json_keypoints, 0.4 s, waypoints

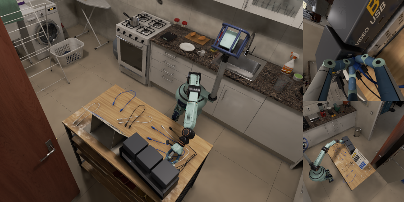R 778 291 158, 78 -6 -63, -62 4 -78, 7, tips 0 -6 141, 14 5 145, -14 4 145. Base. Camera 1499 601 1574, -57 -40 -72, -62 78 6
{"arm": {"points": [684.6, 298.3, 232.7, 786.4, 290.5, 168.2, 769.4, 291.6, 146.9], "thumb": [0.0, -5.7, 140.7], "index": [13.8, 5.4, 144.6], "middle": [-13.9, 3.7, 145.0]}, "base": [0.0, 0.0, 0.000]}

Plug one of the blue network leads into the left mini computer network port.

{"arm": {"points": [681.2, 299.2, 232.9, 795.1, 290.5, 183.2, 753.3, 293.2, 131.5], "thumb": [0.0, -29.0, 146.1], "index": [26.3, 15.2, 146.5], "middle": [-30.5, 18.0, 146.5]}}
